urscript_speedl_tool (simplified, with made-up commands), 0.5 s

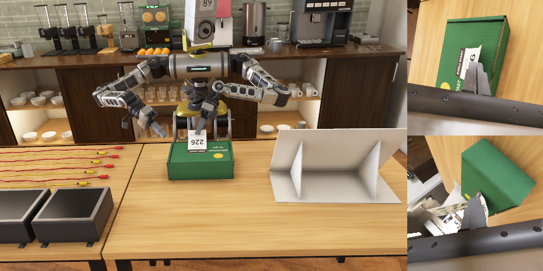R -187 548 1092, 69 60 -41, -31 75 58, 0. L -48 567 1140, -43 74 -51, 1 57 82, 0. Base. Camera 702, -2 46 89, 100 4 0

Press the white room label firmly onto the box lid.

right: speedl(in_tool([0.024, -0.057, 0.064, -0.57, 0.04, 0.95]), a=5)
right: rq_move(255)
left: speedl(in_tool([0.000, -0.122, 0.007, 0.00, 0.00, 0.00]), a=5)
left: rq_move(255)
set_base([0.000, 0.000, 0.000])
